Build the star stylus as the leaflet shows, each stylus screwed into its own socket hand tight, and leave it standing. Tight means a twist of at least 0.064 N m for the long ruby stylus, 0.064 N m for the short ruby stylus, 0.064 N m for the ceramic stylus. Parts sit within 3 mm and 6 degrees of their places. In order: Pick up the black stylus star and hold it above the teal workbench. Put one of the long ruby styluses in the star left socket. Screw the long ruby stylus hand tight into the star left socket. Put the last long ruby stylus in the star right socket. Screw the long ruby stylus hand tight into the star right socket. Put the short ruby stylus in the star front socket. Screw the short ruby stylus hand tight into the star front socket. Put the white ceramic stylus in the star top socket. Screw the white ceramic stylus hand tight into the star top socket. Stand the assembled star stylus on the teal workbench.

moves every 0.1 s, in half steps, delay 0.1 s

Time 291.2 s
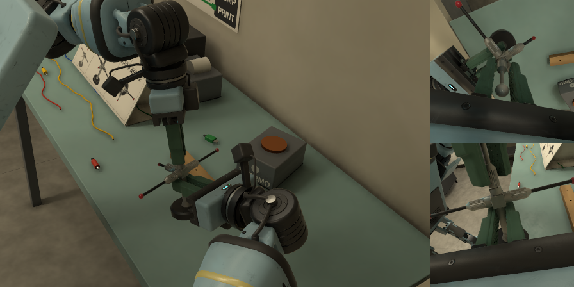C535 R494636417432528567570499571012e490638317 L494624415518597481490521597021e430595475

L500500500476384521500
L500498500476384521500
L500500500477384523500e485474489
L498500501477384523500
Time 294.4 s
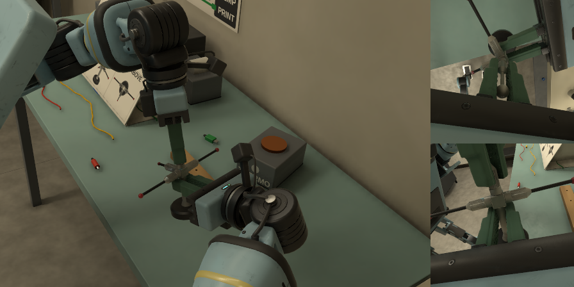C535 R494636417432528568570499571012e490638317 L494624416518597482503481402013e437608475

L498500501514574487514
L498498501496484502508
L500498500483412516500e483474507
L500500500478388520500
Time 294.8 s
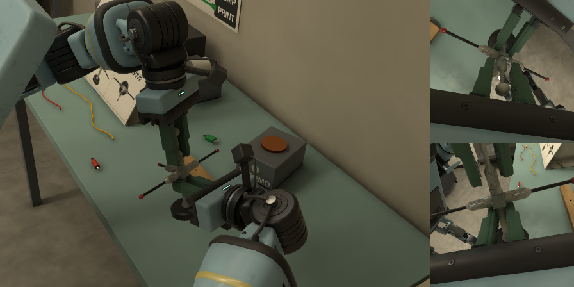C535 R495636417432528567570499571012e490638317 L494624416519596481462490408027e438609475

L500500500481408517479
L500502500489452509500
L501500502497486503500
hold
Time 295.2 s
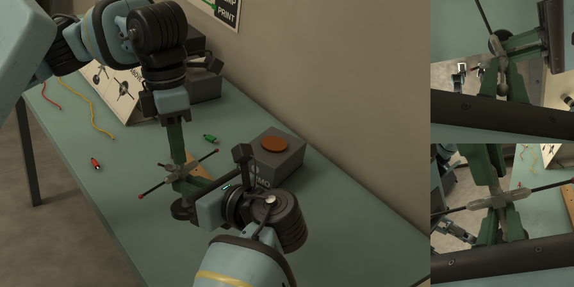C535 R494636417432528567570499571012e490638317 L494624415519596481524477406013e435605476

L500500500505522496500e496496502
L500500500514566487500
L500500500520600481500
L500500500524614479500
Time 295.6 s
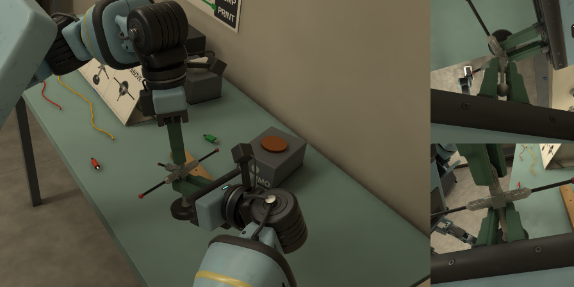C535 R494636417432528568570499571012e490638317 L494624416519597482503481402013e435605475

L499500498519594483500
L499500498509550492500
hold
hold
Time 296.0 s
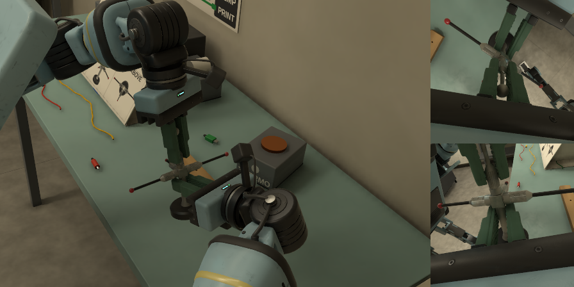C535 R494636417432528568570499571013e490638316 L494624416518597482443495418013e437607475

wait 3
L497500499
hold
hold
R500500500500500500528
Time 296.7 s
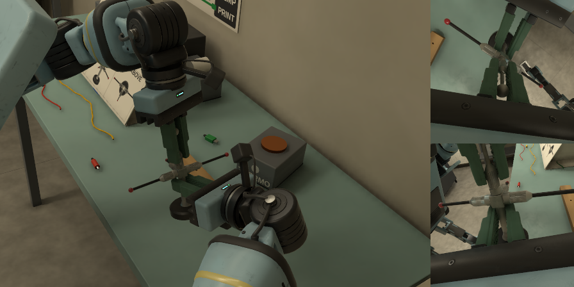C535 R494636417432529568570499571012e490638317 L494624416518597482442496419013e436607475

hold
hold
hold
R500500500
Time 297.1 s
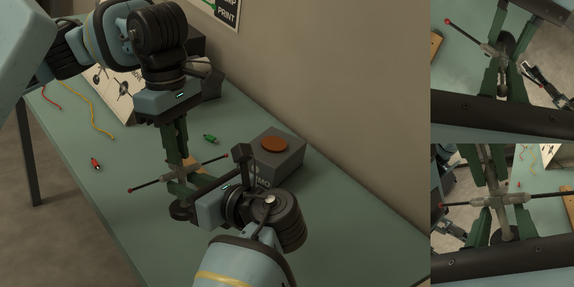C535 R494636417432529568570499571040e490638316 L494625415518597482442495419013e437607475

R508496492
R516492482
R533484466
R548476453
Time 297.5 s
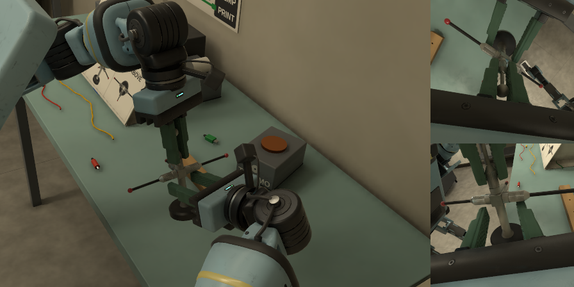C535 R496635415432529567570499571040e490638316 L494625416518597482442495419013e437607475

R553464447 L504504505499488503500
R553456445 L510514513499472507500
R548450449 L518530527497448514500
R542450456 L525542537497426519500
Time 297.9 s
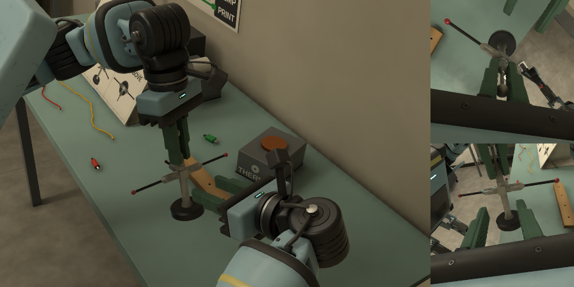C535 R507628404432528568570499571040e490634316 L495626417517597483450494414013e437608475

R532458469 L529548542498412520500
R520472481 L530552544498406520500
R509488492 L530560546500404520500
L531568548503402516500e510518493
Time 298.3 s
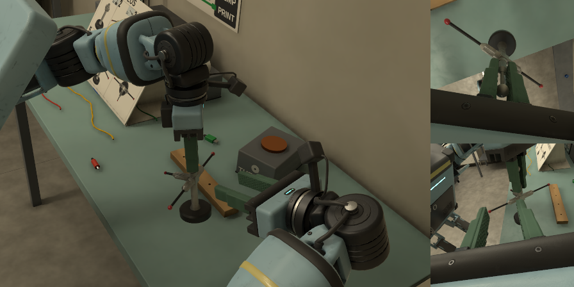C535 R514619397432529568570499571040e490629320 L501636425510599490511489401013e438611474

L530574544506408513500e510522493
L525576537505418511500e511528495
L517572525504442509500
L509564516504466505500
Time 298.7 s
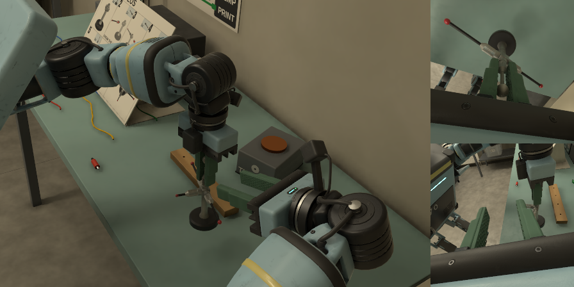C535 R515619397432529567570499571040e490628321 L508653434502600498572497431013e441616473

L503554507503486501500
L501542502500496500500
L499530498
L499520498
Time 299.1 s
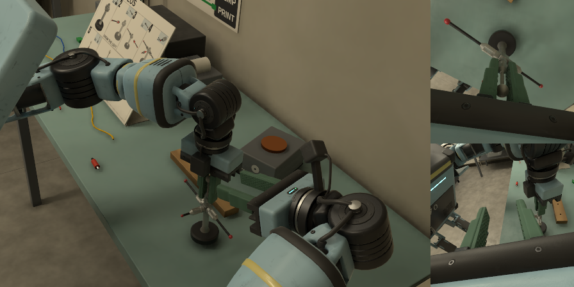C535 R515619397432529567570499571040e489628321 L509665437500600500582500443013e442622474

L500512500
L500512500
hold
hold
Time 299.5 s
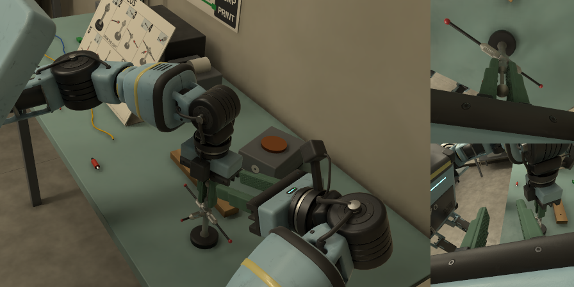C535 R514619397432529567570499571040e489628321 L509667436500600499582499443013e442623474

L500512500500500500527
hold
hold
hold
hold
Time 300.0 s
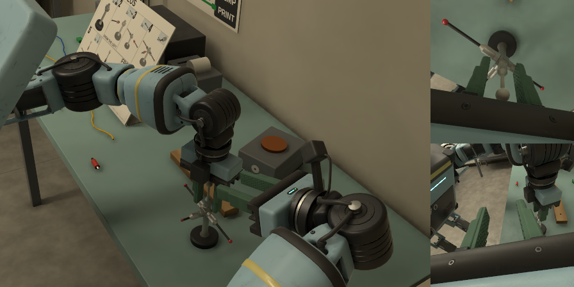C535 R515619397432529567570499571040e490628321 L509668436500600499582500443040e442624475

hold
L500492500
L500476500
L500452500
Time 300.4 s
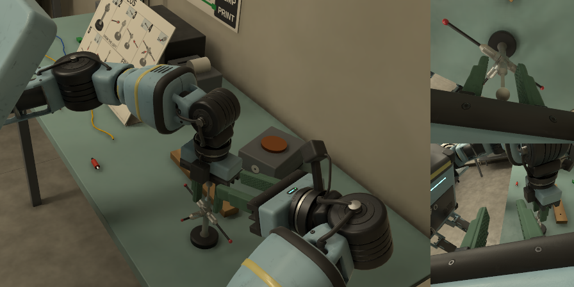C535 R515619397432529567570499571040e489628321 L509668436500600499582499443040e442624475

L500422500
L500402500
L500396500
L500408500
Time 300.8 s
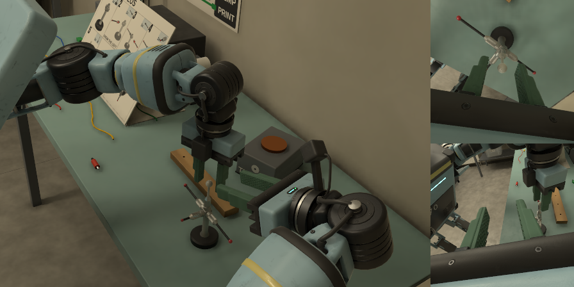C535 R515619397432529567570499571040e490628321 L509652437500600499582499443040e442616471

L500434500
L500462500
L500484500
hold
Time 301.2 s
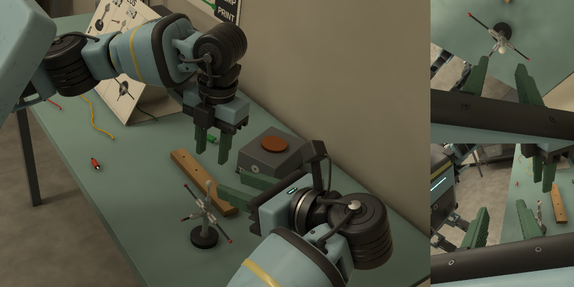C535 R515619397432529567570499571040e490628321 L509638436500600499582499443040e441609463

hold
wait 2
L503502501
hold
hold
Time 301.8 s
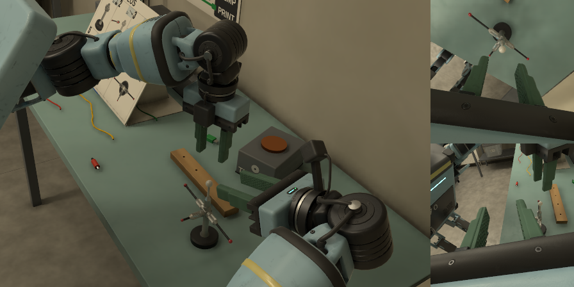C535 R515619397432529567570499571040e489628321 L509637437500600499582499443040e441609463

hold
hold
hold
hold
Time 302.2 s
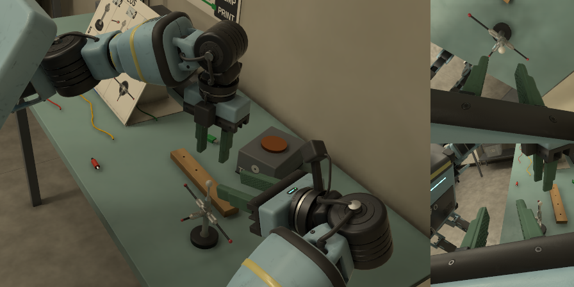C535 R515619397432529567570499571040e489628321 L509637437500600499582499443040e441609463

hold
hold
hold
hold
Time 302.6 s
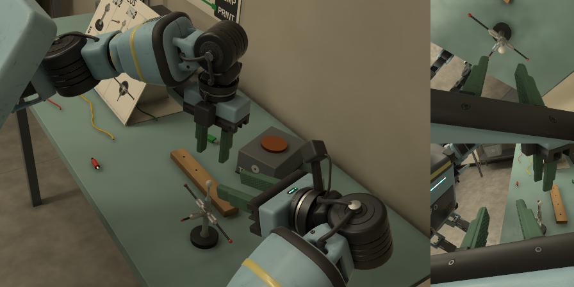C535 R515619397432529567570499571040e489628321 L509637437500600499582499443040e441609463

done
